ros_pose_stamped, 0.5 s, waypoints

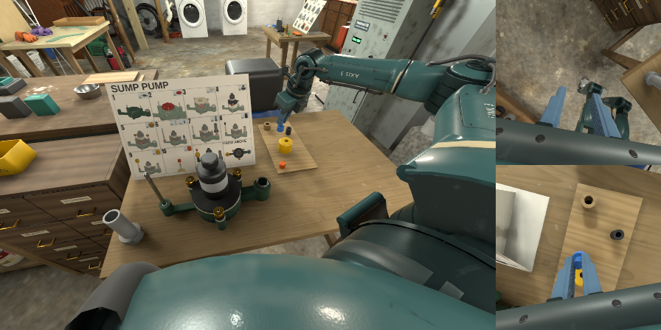R 516 -433 123, 29 4 -96, 14 -99 0, 12. L 339 391 265, -1 0 -100, 29 -96 0, 36. Base. Head -31 47. Camera 98 -41 486, 59 -35 -73, -51 -86 0
right_pose: {position: {x: 0.5164, y: -0.4332, z: 0.1227}, orientation: {x: -0.987, y: -0.067, z: -0.147, w: 0.009}}
right_gripper: {position: 0.0116}
left_pose: {position: {x: 0.3392, y: 0.3913, z: 0.2648}, orientation: {x: 0.989, y: 0.145, z: -0.003, w: 0.000}}
left_gripper: {position: 0.0361}
base: {forward: 0.0000, left: 0.0000, turn_left: 0.000}
head: {pan: -0.540, tilt: 0.817}

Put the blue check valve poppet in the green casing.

right_pose: {position: {x: 0.3953, y: -0.2911, z: 0.1303}, orientation: {x: -0.930, y: -0.339, z: -0.134, w: 0.054}}
right_gripper: {position: 0.0002}
left_pose: {position: {x: 0.3392, y: 0.3914, z: 0.2649}, orientation: {x: 0.989, y: 0.145, z: -0.002, w: 0.000}}
